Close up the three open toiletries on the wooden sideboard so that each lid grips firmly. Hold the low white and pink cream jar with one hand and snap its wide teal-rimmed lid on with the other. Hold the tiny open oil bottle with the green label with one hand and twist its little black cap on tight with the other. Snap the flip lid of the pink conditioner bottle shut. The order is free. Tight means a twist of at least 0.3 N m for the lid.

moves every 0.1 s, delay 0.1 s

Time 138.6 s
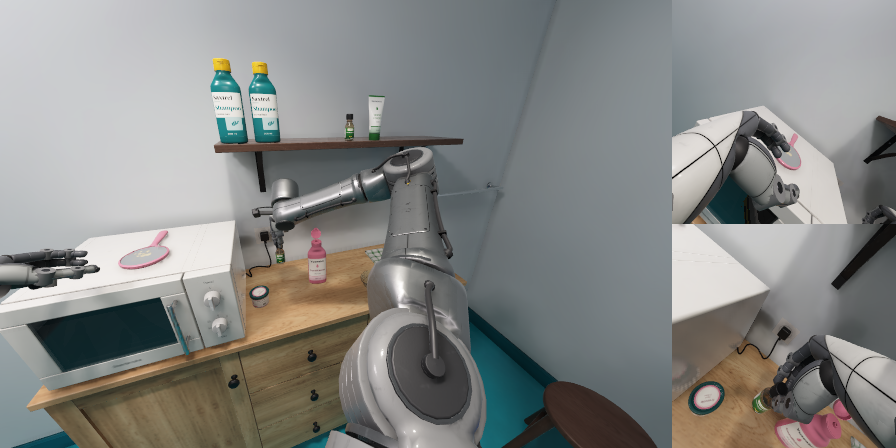C525 R448601426501600499457501590014t516534634i527565636m507563635r489547560e539528367 L374564339547534582587500450048t513481634i525417635m507417635r489456571e377581205

R500533531501493501500t500522492m500494497
R497532532500494501500t500522492
R496531532500495501500t500521492e468515510
R494530533501496501500t500521492
R493527530501497501500t500522492
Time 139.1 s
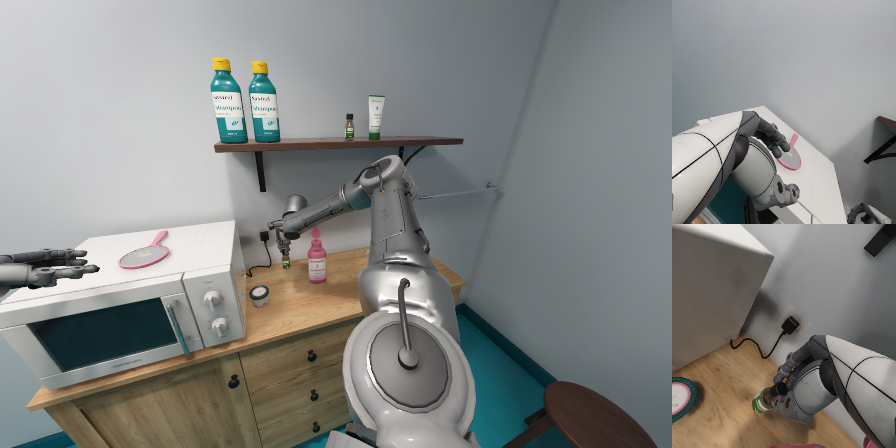C525 R447617441501600499447501585014t516534634i527565636m507563635r489547560e528533371 L374564339547534582587500450048t513481634i525417635m507417635r489456571e377581204

R494514517t500523492i496484494m499492497
R497503505t500524492
Rt500524491m500492496
Rt499517495i497487496m500496498
Rt499516495
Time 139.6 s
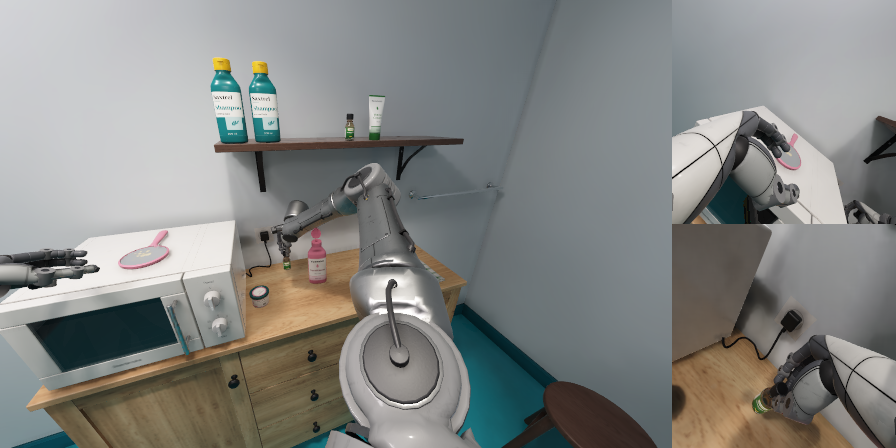C525 R445625450500600500445500584014t516534634i526565636m507563635r489547560e520537373 L374564339547534582587500450048t513481634i525417635m507417635r489456571e377581204

Rt499516495m500496498
R499499498t499516495
R499499498t499516495i498487495 L500499498
Rt498516495
Rt498517495
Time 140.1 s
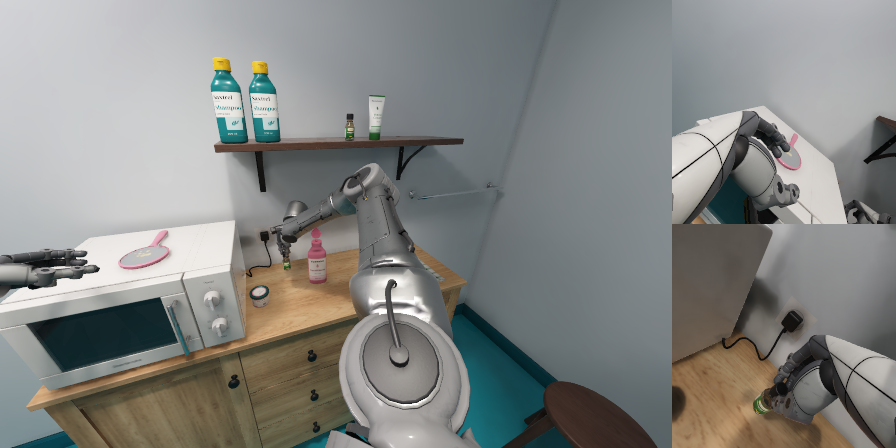C525 R445625450500600500445500584015t516534634i526565636m507564635r489547560e520537373 L374564339547534582587500450048t513481634i525417635m507417635r489456571e377581204

Rt498517495
Rt499518494
R500500501500499500500t499518494
R499503505t499518494
R497509511500499500500t498518494
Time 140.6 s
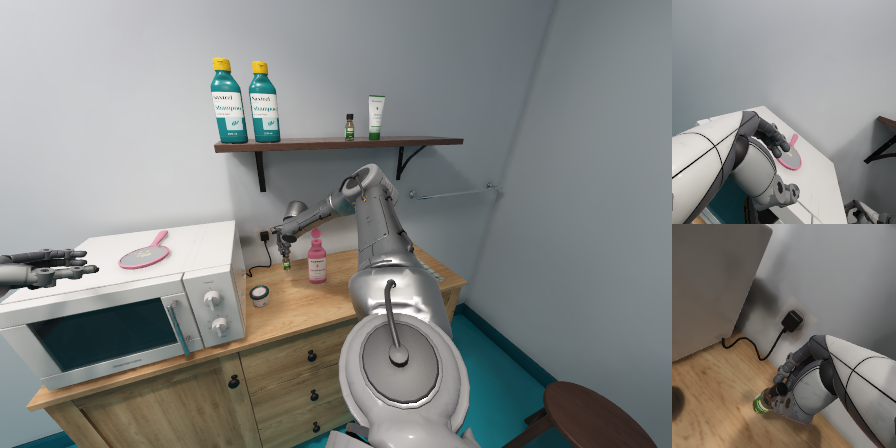C525 R445626451500600500445500583015t516534634i527565636m507563635r489547560e519538373 L374564339547534582587500450048t513481634i525417635m507417635r489456571e377581204

R495514517501498500500t498518494
R495516517t499520494i496486495m500495498
R497516512t499522492i496485494m500494497
R499514506t499525491i496484493m500492497 L502499498
R500512501t499522492i497485494m500494498
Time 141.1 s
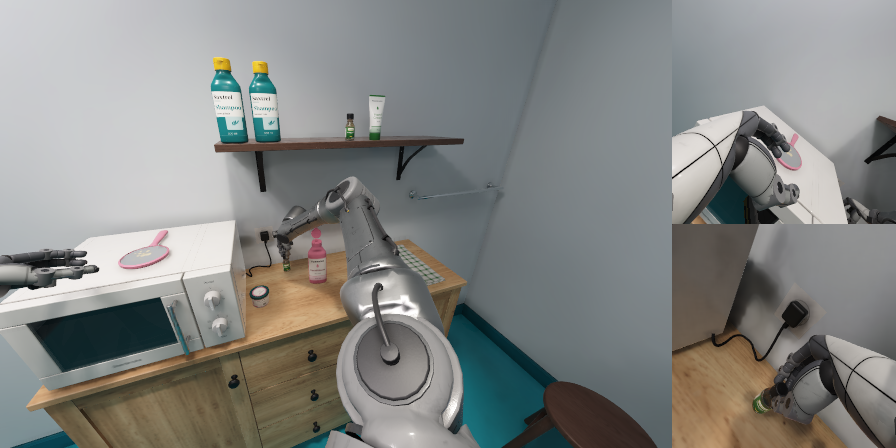C525 R443634458500600500443500582015t516534634i526565636m507563635r489547560e509545374 L374565339547534582587500450048t513481634i525417635m507417635r489456571e378581204

R501507499t498519494i497486495m500495499
R501504498t498518494i498486495
R500501498t498518494m500495498
Rt498519494
Rt498521493i496485494m500494497
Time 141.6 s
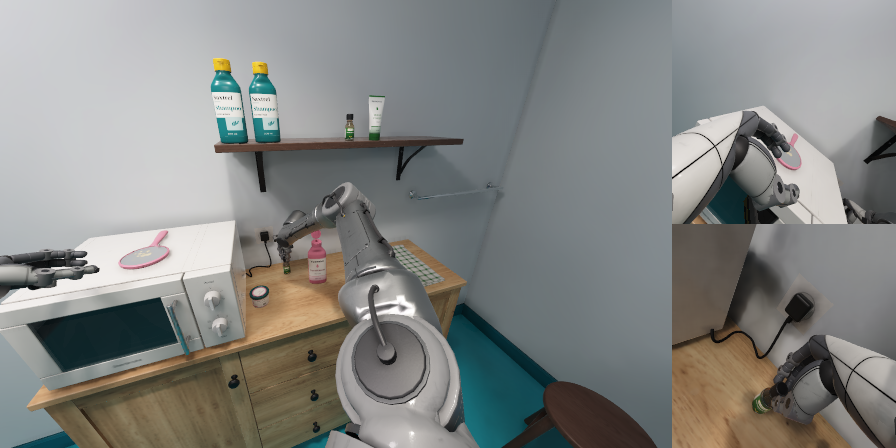C525 R442637460500600500443500582014t516534634i527565636m507563635r489547560e507549375 L374565339547534582587500450048t513481634i525417635m507417635r489456571e377581204

Rt499523492i496484494m500493497
Rt499524492
R501500497500499500500t499512497i499492498m500497499
Rt500499500i501500500m499500500
Ri500501500m500501500
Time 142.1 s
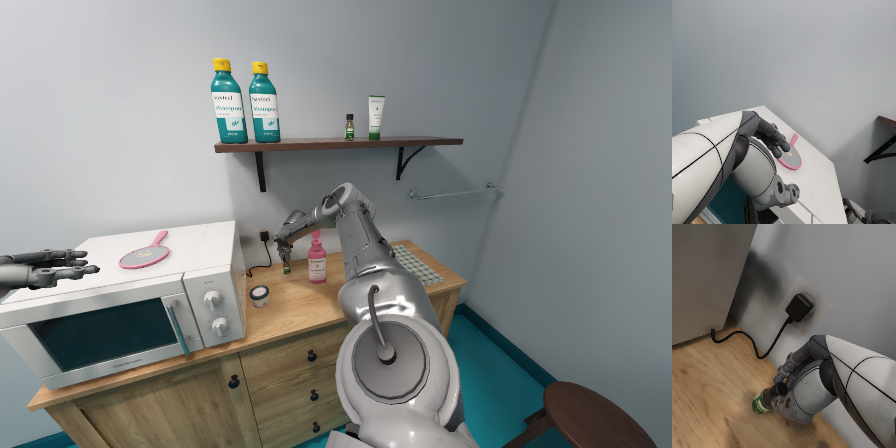C525 R442637460500600500442500582015t516533634i527565636m507563635r489547560e507549375 L374565339547534582587500450048t513481634i525417635m507417635r489456571e377581205

Rm500501500
Rt500500499i499501500m500502500
Rt500499500i500502500m500502500
Rt499495500i500506499m500507500r500499501
Rt498491500i499510499m500512500r500498505
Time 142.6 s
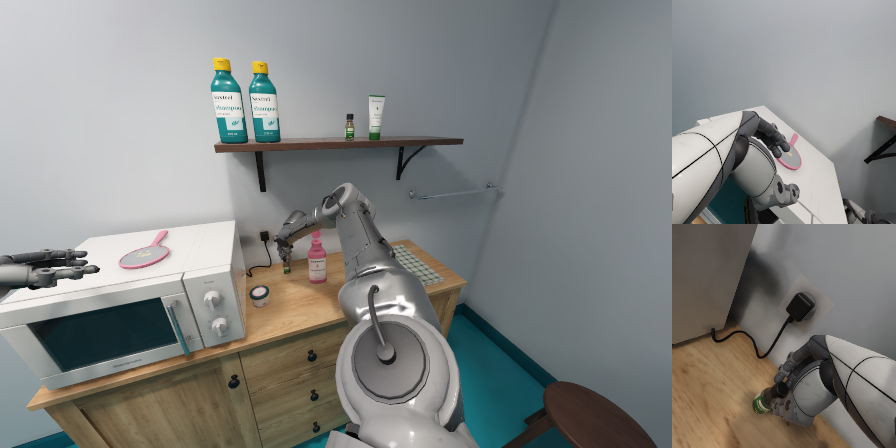C525 R442638459500600500442500582020t515531634i527568636m507566635r489547560e507549375 L374565339547534582587500450048t513481634i525417635m507417635r489456571e377581204

Rr500499506
Rt499496500m500505500r500499506
Rt500501500r500499506
hold
Rr500499503
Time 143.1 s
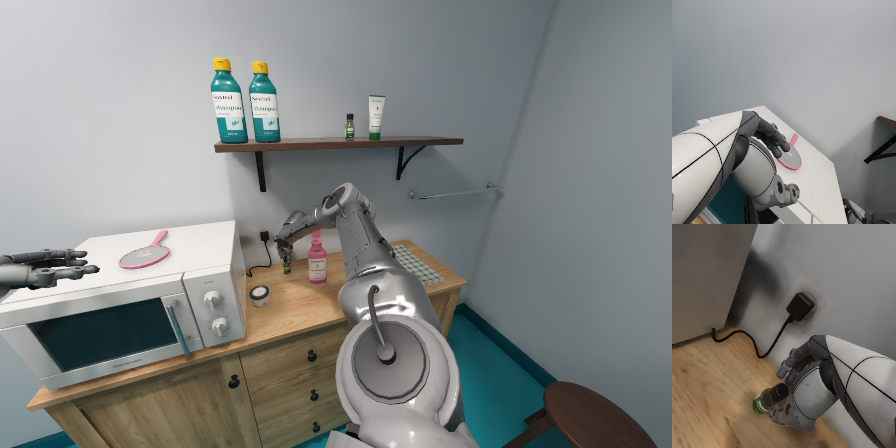C525 R442638459500600500442500582037t514524634i526577635m507577635r489544569e507549375 L374565339547534582587500450048t513481634i525417635m507417635r489456571e377581204

Ri500499500
hold
hold
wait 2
R501497498
R501496498
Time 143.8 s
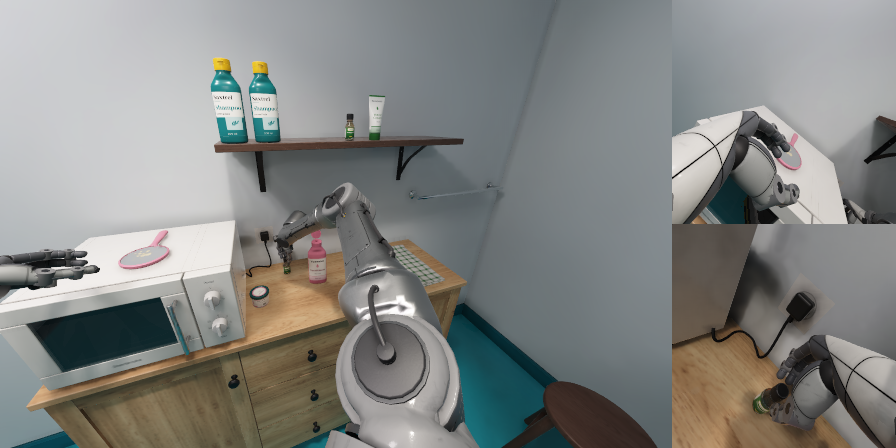C525 R442638459500600500442500582036t514525634i526576635m507576635r489543571e507549375 L374565339547534582587500450048t513481634i525417635m507417635r489456571e377581204

R501492497
R500487497
R502479496500501501500e500489499
R503471493499502501500t500499500i500502500m500502500e506484498
R508463488498503503500t499495500i500505500m500505500e519480498
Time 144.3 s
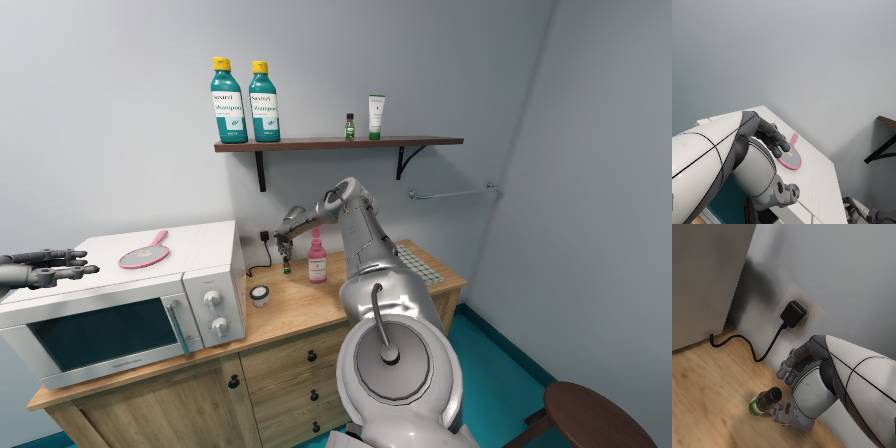C525 R443632459499600500443500582036t514525634i526576635m507576635r489543571e508546374 L374565339547534582587500450048t513481634i525417635m507417635r489456571e378581204

R513459483498505506500t499492500i500508500m500508500e531477497
R519458479497506508500t498490500i500510500m500510500
R523459477496507509500t498489500i500511500m500511500
R526461477496508510500t498489500i500511500m500511500
R529462478496508510500t498489500i500511500m500511500
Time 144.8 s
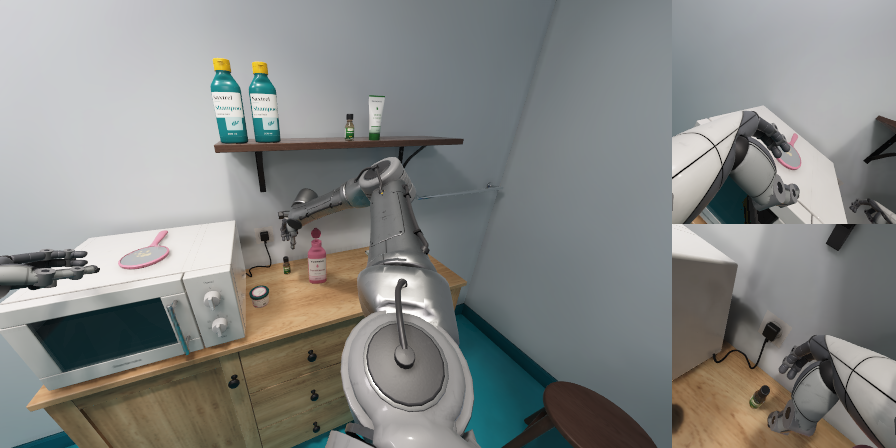C525 R450611450487599496452497588062t512512634i526590635m507590635r489543571e528534371 L374565339547534582587500450048t513481634i525417635m507417635r489456571e377581204

R533464479496507511500t498489500i500511500m500511500
R536466482496507511500t499491499i500508500m500508500
R539469485496507512500t499495499i500505500m500505500
R542474488495506513500t500498500
R545481493495506514500e540509479
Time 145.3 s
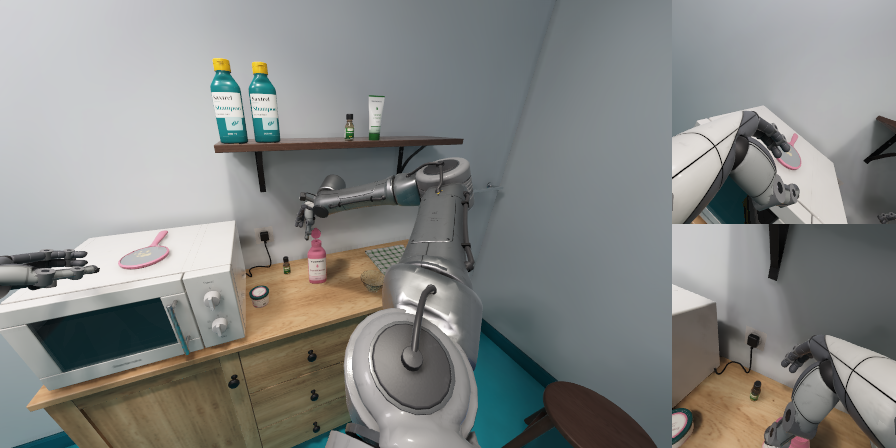C525 R467594442466594493465494594089t510499633i526603635m507603635r489543571e556532362 L374565339547533582587500450048t513481634i525417635m507417635r489456571e377582204

R547488497495507514500
R546499502494507515500
R543510507494506515500
R535519510494506514500
R527526512494506512500
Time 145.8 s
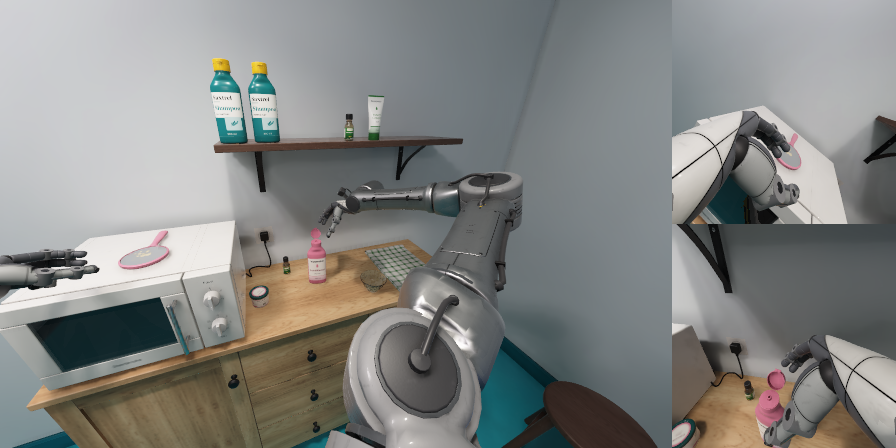C524 R487592442444582490477496597089t510498634i526604635m507604635r489543571e574537351 L374564339547534582587500450048t513481634i525417635m507417635r489456571e377581205

R519525510495505509500
R511519507497503506500
R505510503499502503500
R502503500
R501499498500500500500
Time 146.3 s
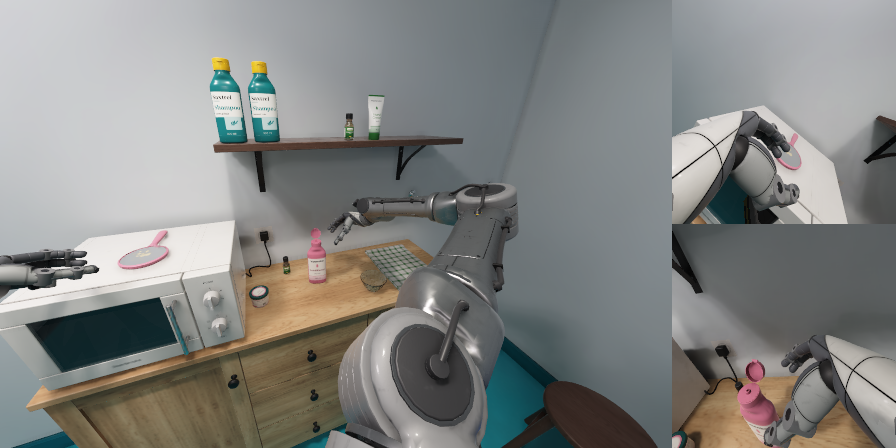C525 R496603447431572489484500599089t510498634i526604635m507604635r489543571e574542352 L374565339547534582587500450048t513481634i525417635m507417635r489456571e377581204

hold
hold
hold
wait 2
R501497497
hold
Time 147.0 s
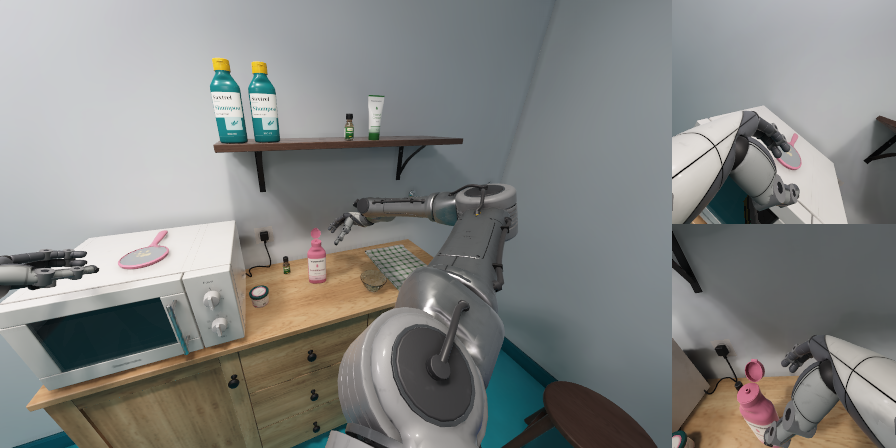C525 R496603448431572489484500599089t510498634i526604635m507604635r489543571e574542352 L374565339547534582587500450048t513481634i525417635m507417635r489456571e377581204

R501497498
hold
hold
R493502497
R485505496
R477506496
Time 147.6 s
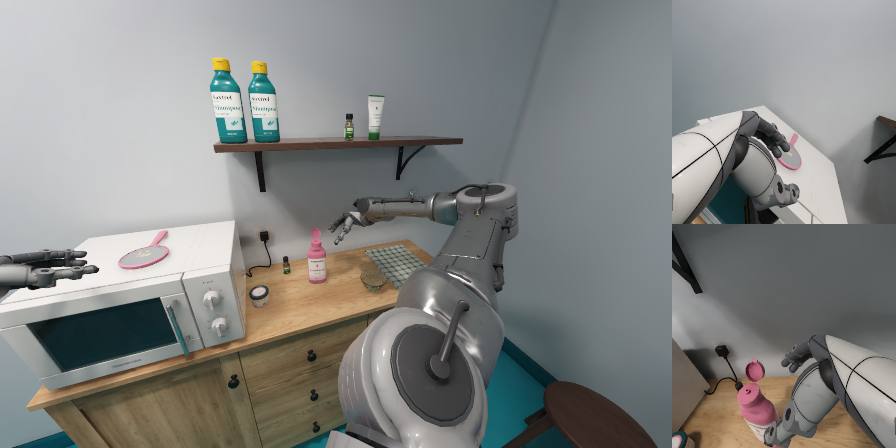C525 R495603447431572489484500599089t510498634i526604635m507604635r489543571e574542352 L374564339547534582587500450048t513481634i525417635m507417635r489456571e377581204

R473505495
R474502495
R479499494
R486495492
R491492490501501498500
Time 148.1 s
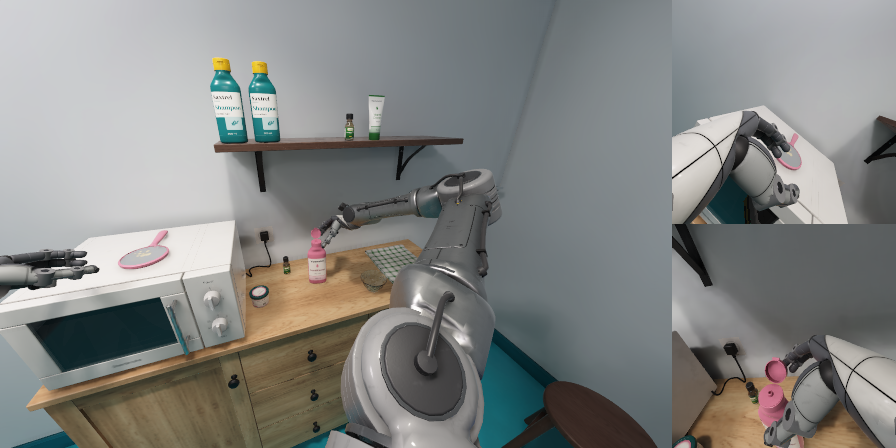C525 R484605446432572489484500599089t510499634i526604635m507604635r489543571e566536357 L374565339547534582587500450048t513481634i525417635m507417635r489456571e377581204

R497490492503501495500
R497491490504500494500
R497492490505500493500e503497497
R497494490506500491500e502498498
R498495489508500488500
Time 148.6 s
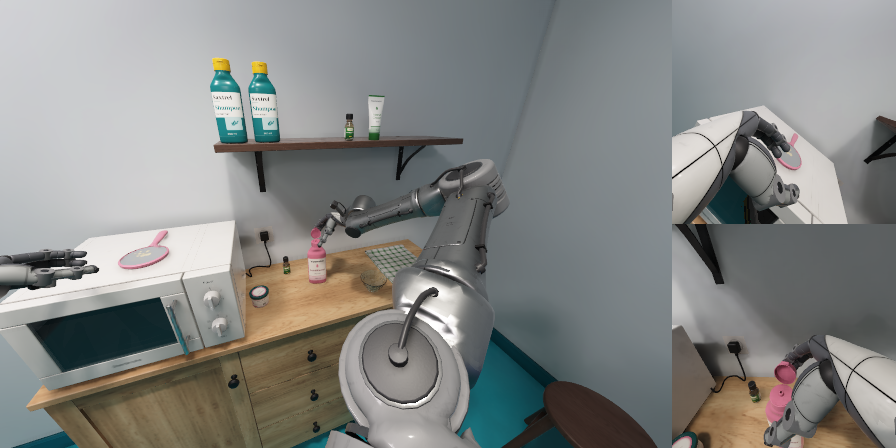C525 R480602443438579493485496599089t510498634i526604635m507604635r489543571e567532355 L374565339547534582587500450048t513481634i525417635m507417635r489456571e377581204

R499495489510501487500
R499496489510501486500
R499498488510501485500
R499499487510501485500
R500500487510501485500
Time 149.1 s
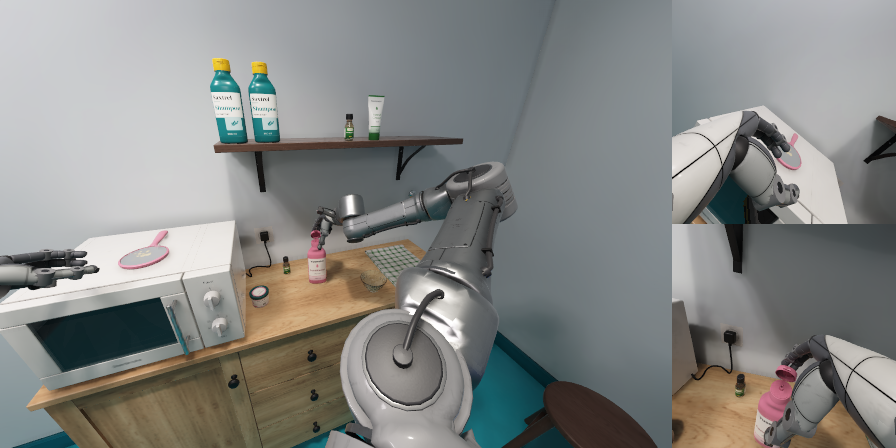C525 R480601438460591508484484597090t510498634i526604635m507604635r489543571e570533353 L374565339547534582587500450048t513481634i525417635m507417635r489456571e377581205

R500502487509501485500
R500504486509501485500
R500505485509500485500
R500506486507500488500
R501508490505500493500
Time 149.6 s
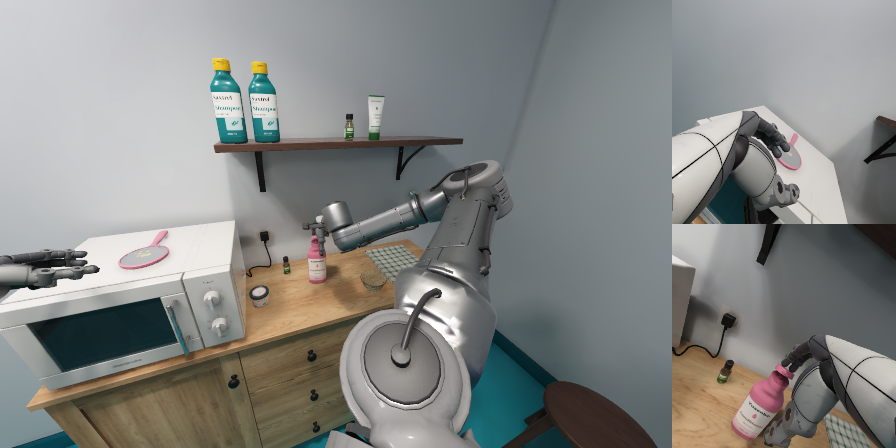C525 R481603432486596526480472594090t510498634i526604635m507604635r489543571e568532355 L374565339547534582587500450048t513481634i525417635m507417635r489456571e377581205

R501509494502500496500
R501509497
R500507498
R501506498
Rm500497501
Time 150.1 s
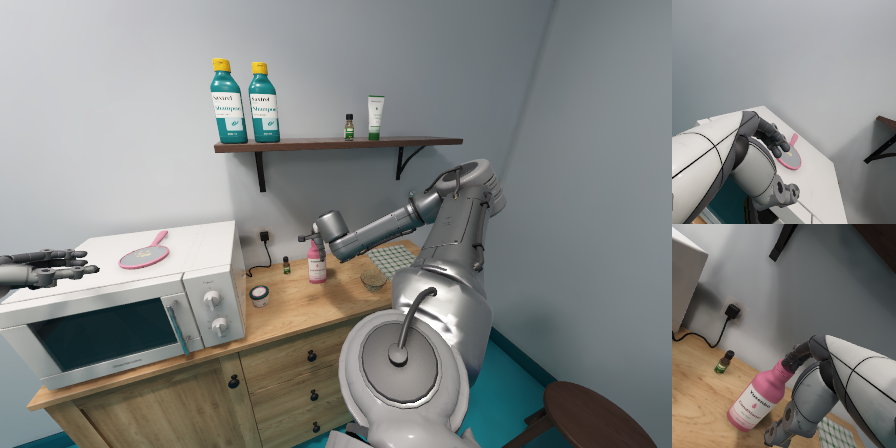C524 R481607430493595531478468592091t510498634i526604635m507606634r489543571e566532356 L374564339547534582587500450048t513481634i525417635m507417635r489456571e377581205

R501505500
Ri500498501m500495502
R501504500498500500500
Ri500497501m500494502
Rm500493502
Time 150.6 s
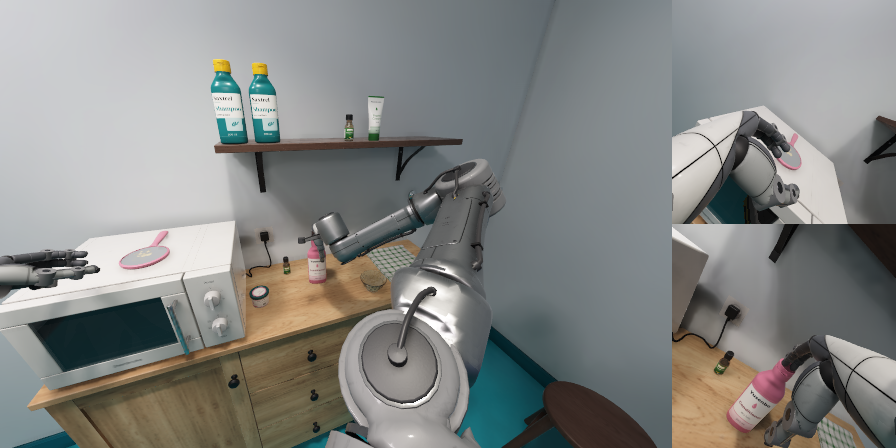C524 R481608430492594532478467592092t510498634i526605635m507607635r489543571e566533357 L374565339547533582587500450048t513481634i525417635m507417635r489456571e377581205

R501504499
R501501499i500497500m501493501
R501497500m501493501
R501491500m501493501
R503483497t499496500i500505500m500499501
R506475494t499495500i500507500m500506500
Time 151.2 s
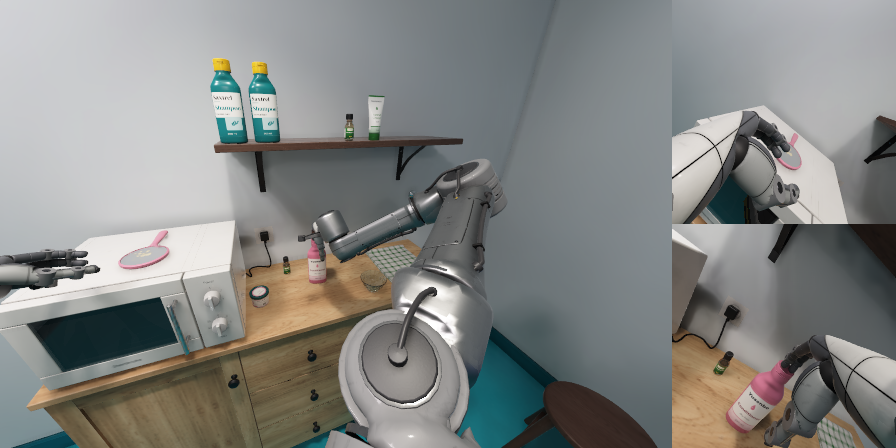C525 R481606430493595531478468592087t510498634i526601636m507600636r489543571e567532356 L374565339547534582587500450048t513481634i525417635m507417635r489456571e377581205

R511471490m499508499
R517469488m500506499
R522469486
R525470484
R526473483e525502476
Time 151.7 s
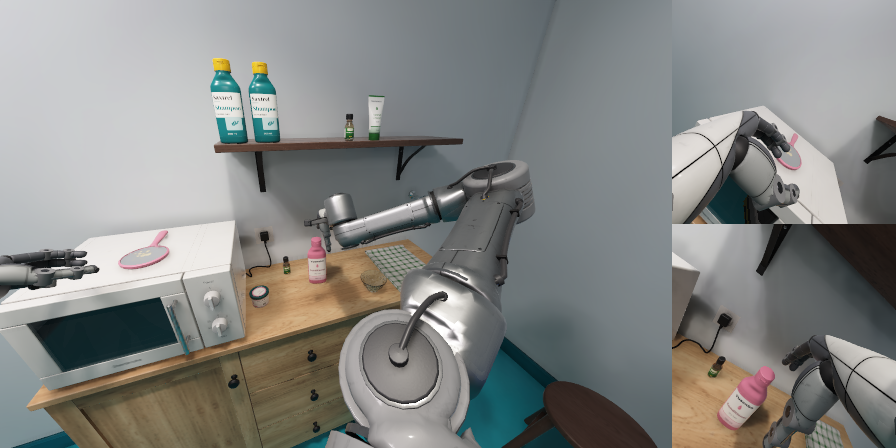C525 R487594426492595530478469592099t509493634i526608636m507608636r489543571e577531348 L374564339547534582587500450048t513481634i525417635m507417635r489456571e377581205

R525476483
R521481486
R515488490
R508494494
R504497497
